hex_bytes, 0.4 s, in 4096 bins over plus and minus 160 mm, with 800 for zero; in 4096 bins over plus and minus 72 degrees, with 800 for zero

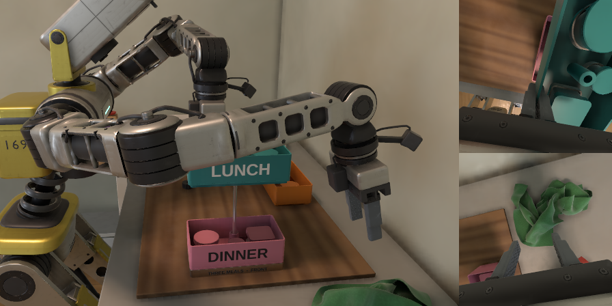R 230 326 581, 25 97 4, 15 0 -99, 56. L -36 285 796, 0 100 0, 15 0 -99, 3. Base. Camera 1310, 1 34 94, 100 -2 0

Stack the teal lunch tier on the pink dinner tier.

8008008008008008007D88067FDB53800800800FFF800800800
